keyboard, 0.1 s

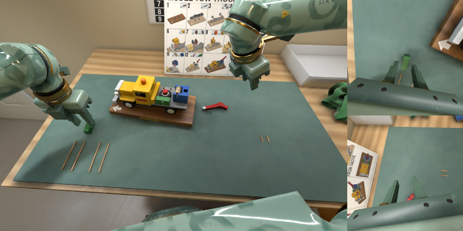R 245 308 350, 49 86 15, 29 0 -96, 35. L -286 380 242, 0 100 -1, 100 0 -2, 35. Base. Head -10 55. Camera 435, 0 82 57, 100 0 0

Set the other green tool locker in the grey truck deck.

L> f5
